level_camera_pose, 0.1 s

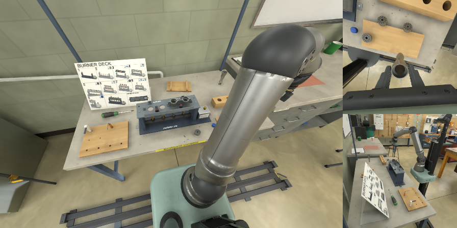R 479 450 394, 0 100 0, 84 0 54, 38. Base. Camera 635, 0 80 60, 100 0 0
R620613348500600500584500554038 B500500500

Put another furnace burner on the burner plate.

R608604349500600500578500563000
